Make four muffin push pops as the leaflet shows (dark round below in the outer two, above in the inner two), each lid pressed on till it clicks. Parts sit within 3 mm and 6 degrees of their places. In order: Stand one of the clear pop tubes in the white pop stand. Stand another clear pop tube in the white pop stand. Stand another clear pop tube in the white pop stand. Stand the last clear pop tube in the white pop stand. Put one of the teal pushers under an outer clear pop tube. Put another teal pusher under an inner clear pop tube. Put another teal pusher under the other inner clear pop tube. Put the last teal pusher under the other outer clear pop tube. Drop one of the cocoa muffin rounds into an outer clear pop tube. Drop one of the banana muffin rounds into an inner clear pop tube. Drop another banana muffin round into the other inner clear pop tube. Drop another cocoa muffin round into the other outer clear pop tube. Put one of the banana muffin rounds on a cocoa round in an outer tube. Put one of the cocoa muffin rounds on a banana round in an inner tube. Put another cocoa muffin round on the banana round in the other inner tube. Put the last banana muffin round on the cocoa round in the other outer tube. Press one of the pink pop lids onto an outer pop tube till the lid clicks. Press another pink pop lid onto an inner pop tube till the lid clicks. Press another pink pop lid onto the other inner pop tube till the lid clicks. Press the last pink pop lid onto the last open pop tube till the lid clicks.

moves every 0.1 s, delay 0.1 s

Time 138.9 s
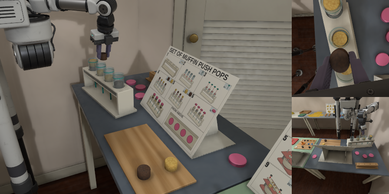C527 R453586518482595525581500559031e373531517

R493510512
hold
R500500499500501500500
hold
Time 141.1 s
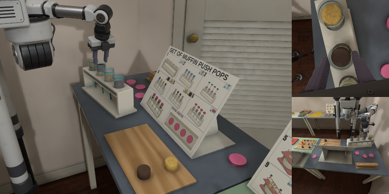C527 R448595526482595525581500558041e368536516

hold
hold
R504491492
R509483481
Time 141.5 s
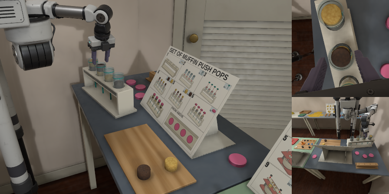C527 R448595526482595525581500558052e368536516

R516484467
R521491456499500499500
R523497450
R523501449
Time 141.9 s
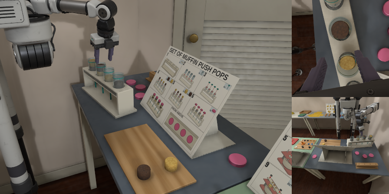C527 R455589510483595525581499558052e376531519

R522504449498500500500
R522506449
R522507449498499499500
R521508449
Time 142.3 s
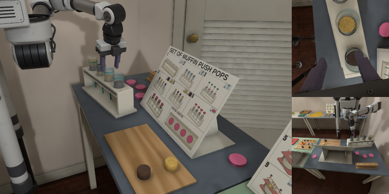C527 R465591488483596524581500558052e397526524

R521509449
R521510449498500499500e566506497
R521511449e569518496
R520512449e569513488
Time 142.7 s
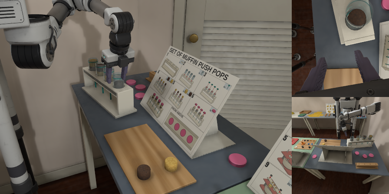C527 R474595467484596522581500559052e424523524

R519512449499500499500
R519512449498500499500
R518513449
R518515449
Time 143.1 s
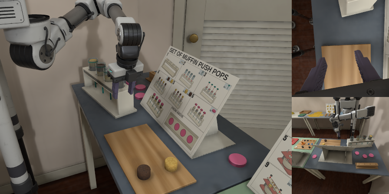C527 R483600445485597521581500559052e453526515

R518516449499500499500
R518516450498500499500
R517517451
R517518450498500499500
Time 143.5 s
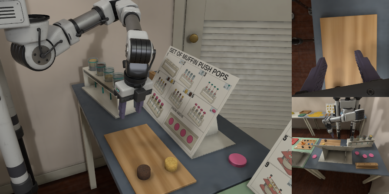C527 R490607423485597520581500559052e476529499

R516520450
R516522451
R515525453499501498500
R513527457498501498500
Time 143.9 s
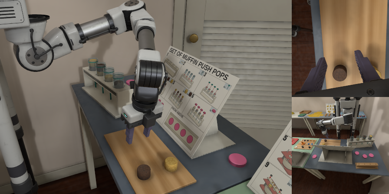C527 R497616401486597519581500559052e491535479

R510528467
R507526479
R504516490
hold
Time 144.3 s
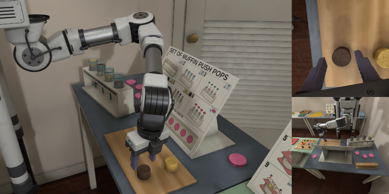C527 R501627389487598518582500558052e498543465

hold
R500500501
hold
hold
R501508501500500500497e501508501
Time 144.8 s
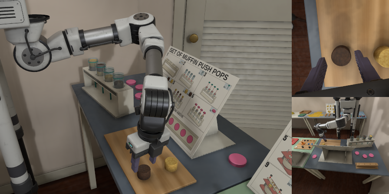C527 R501628389488598518581500558052e499544464

R501517501
R501519501
R500516500
R500509500500500499497
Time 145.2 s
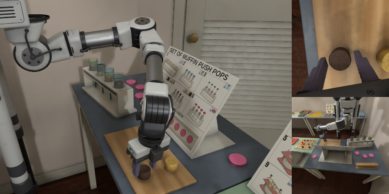C527 R501633389487598518581500558049e499548464

hold
R500500500499500500497
hold
R500500500500500500497
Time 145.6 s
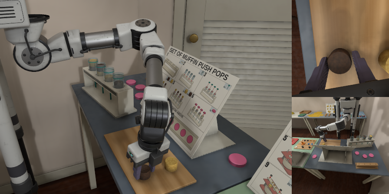C527 R501636389488598517582500558043e499549464

hold
R500500500500500500497
hold
R500500500500500500497
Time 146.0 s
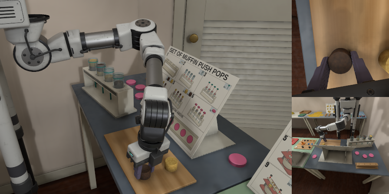C527 R501636389488598517582500558038e499549464

hold
hold
R500500500500500500497
hold
hold
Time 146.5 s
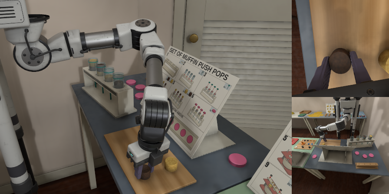C527 R501636389488598517582500558035e499549464

R500500500500500500497
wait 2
R500489502500500500497
R498478507
R493470520
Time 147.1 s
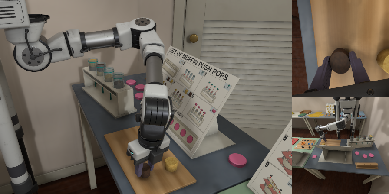C527 R501633390488598517582500558033e499548464

R489468533
R486469542500500500497
R484472545
R484474546
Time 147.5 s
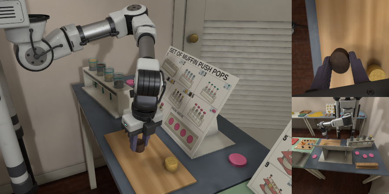C527 R496619404489598517582500558032e493539478

R484475547
R484477548
R484478548
R484479548
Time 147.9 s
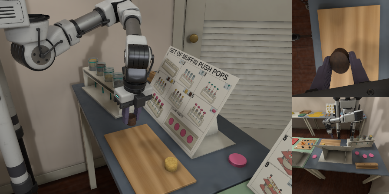C527 R489609425489598517582500558031e477530498

R483480548e451504541
R483480549e448516541
R484481549e444511535
R484482550e439500527
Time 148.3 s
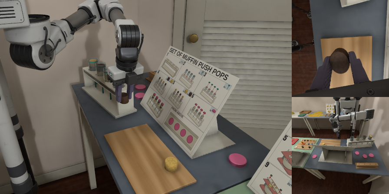C527 R483601443488598517582500558031e455531516

R483483550e434492520
R483484550
R483484550
R483485550
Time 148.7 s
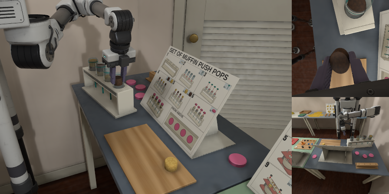C527 R474593467488598517582500558031e427530526

R483487550e439502500
R483489551e441498494
R483490551e443490488
R483494552e449494487
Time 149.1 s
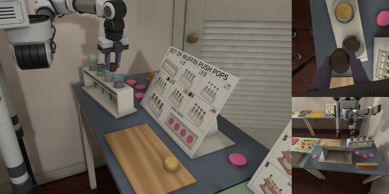C527 R467587489488598516582501558031e400532526

R483500550
R487509538501500500500
R492515524
R497512511
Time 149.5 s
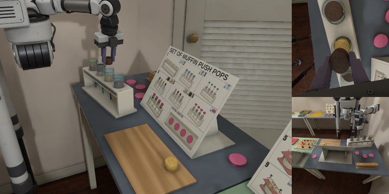C527 R460589507488598517581500558031e381533522

hold
hold
hold
R501504500
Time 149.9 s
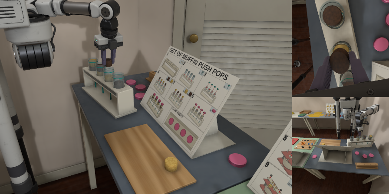C527 R460591509488598517581500558031e379535522

R501509500
R501512500
R500511500500500500503
R500506499
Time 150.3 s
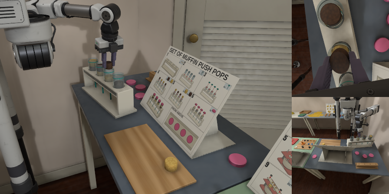C527 R460594509488598517582500558031e380536522

hold
R500500500
R500500500500500500503
hold
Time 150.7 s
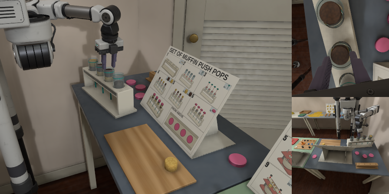C527 R460595509488598517582500558037e380537523

hold
hold
R500500500500500500504
hold
hold
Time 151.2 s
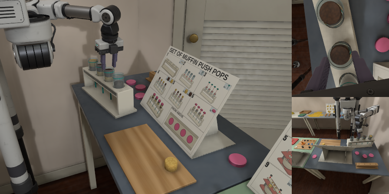C527 R460595509488598517582500558041e380537523

hold
R500500500500500500512
hold
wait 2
R504492494
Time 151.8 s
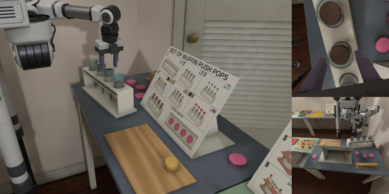C527 R460595509488598517582500558053e380537523

R508485485
R516487471
R522494460
R525501455
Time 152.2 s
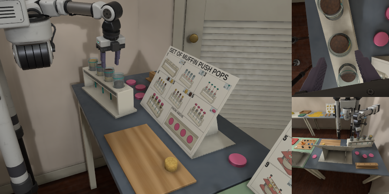C527 R464591502488598517581500558053e386533524

R525506455
R524508455
R524509455
R525511455
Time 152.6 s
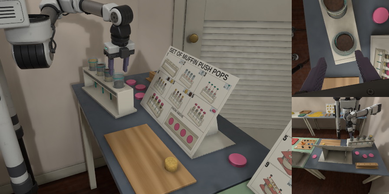C527 R474593483488598518582500558053e410528526

R525513456
R524513456
R524513456
R524514456
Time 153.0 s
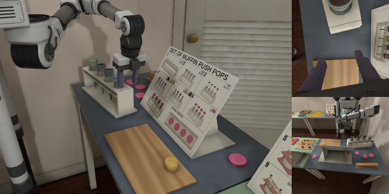C527 R485598464487598518581500558053e436526522

R524515456
R524515456
R524516456
R524517457
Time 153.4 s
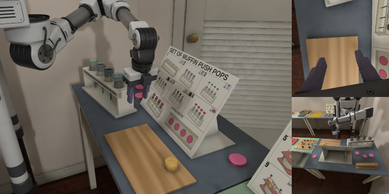C527 R496604445488598518581500558053e460528511

R524517457
R524517457e539517466
R523518457
R523519458
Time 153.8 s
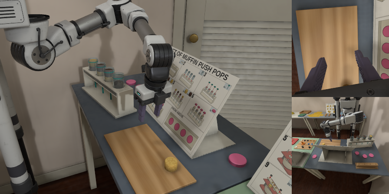C527 R506612426488598518582500558053e479534497

R523519458
R523521458499499500500
R523522460
R519521468
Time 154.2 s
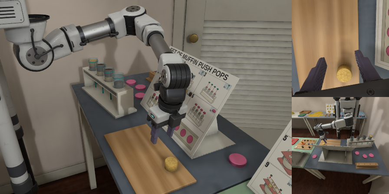C527 R515619410487598518581500558053e493541479

R513518477
R506511489
R502503497
hold
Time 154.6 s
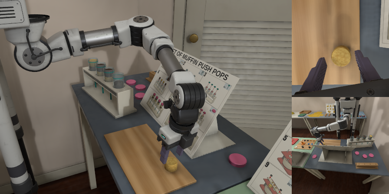C527 R522628397487598517581500559053e498547468

hold
hold
R500500500
R500505500500500500497
R501513501
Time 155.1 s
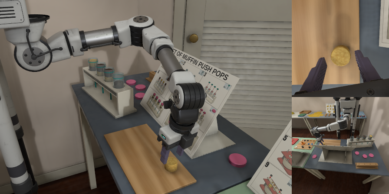C527 R522628398488598517581500559053e498547469

R501518501
R500518500
R499512500500500500497
R500505500
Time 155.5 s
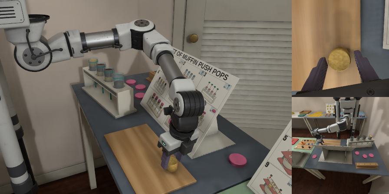C527 R523634398487598517581500559050e498551468

R500501500500500499497
hold
R500500500500501500497
hold
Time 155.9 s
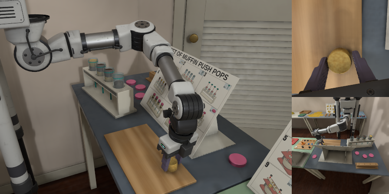C527 R522635398488598517581500559044e498551468

R500500500500500500497
hold
R500500500500500500497
hold
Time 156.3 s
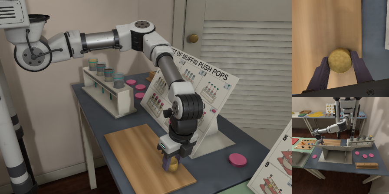C527 R522635398488598517581500558039e498551468

hold
R500500500500500500497
hold
hold
R500500500500500500497
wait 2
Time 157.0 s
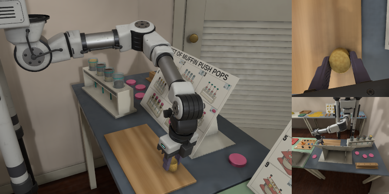C527 R522635398488598517581500558034e498551468

R498490504500500500497
R495480509
R489473522
R482471534
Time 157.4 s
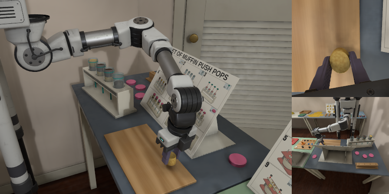C527 R521630400488598517581500558032e497548470

R479471542500500500497
R477472543
R477474544
R477475544
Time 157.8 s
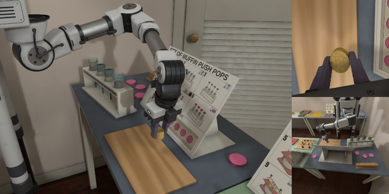C527 R512618418489598517581499558031e488539487

R477475545
R476475545
R476477546
R476478546e451489533
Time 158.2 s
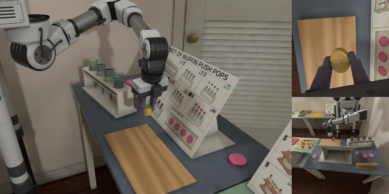C527 R501607437489598517581499558031e471530504

R477478546e448491530
R476478546e445492527
R476479546e443494523
R476480547
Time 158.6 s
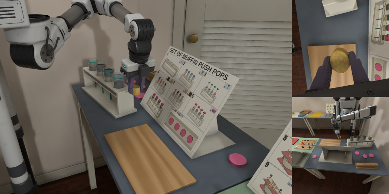C527 R491597457488598517581500558031e448526518

R476482547
R476484547
R475487548
R476490547
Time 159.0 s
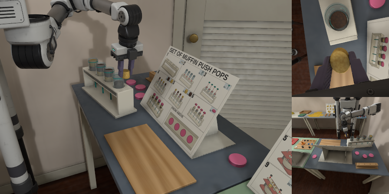C527 R480590477488598517581500558031e421525525

R481499537
R487508525
R493508513
R498503504501500500500
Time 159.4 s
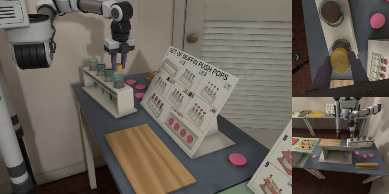C527 R473590491488598517581500558031e402529526

hold
hold
R500505500
R500509500
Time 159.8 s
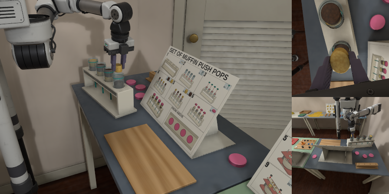C527 R473591492488598517581500558031e401530526

R500511500
R501510499500500500503
R500507500
R500502500
